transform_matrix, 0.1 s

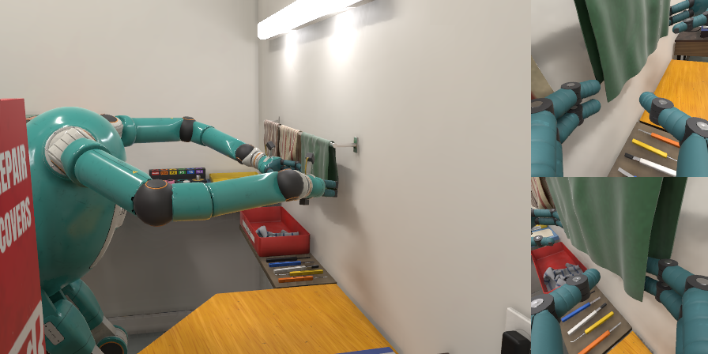R 686 -227 1000, 56 80 -21, 82 -58 -1, 40, tips 0 -29 145, 12 28 147, -12 28 147. L 672 7 986, 56 -80 -22, -83 -52 -22, 40, tips 0 30 145, 12 -28 146, -12 -28 146. Base. Camera 311 -1525 1276, 17 97 -18, 99 -17 0
right matrix: 0.131 0.818 0.561 0.686 0.162 -0.575 0.802 -0.227 0.978 -0.014 -0.208 1.000; gripper: 0.040; thumb: 0.000 -0.029 0.145; index: 0.012 0.028 0.147; middle: -0.012 0.028 0.147
left matrix: -0.062 -0.827 0.559 0.672 -0.302 -0.518 -0.800 0.007 0.951 -0.219 -0.217 0.986; gripper: 0.040; thumb: 0.000 0.030 0.145; index: 0.012 -0.028 0.146; middle: -0.012 -0.028 0.146
base: 0.000 0.000 0.000

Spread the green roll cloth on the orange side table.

right index: 0.012 0.028 0.146; middle: -0.012 0.028 0.146
left matrix: -0.075 -0.829 0.554 0.672 -0.308 -0.509 -0.803 0.007 0.948 -0.231 -0.217 0.985; thumb: 0.000 0.029 0.145
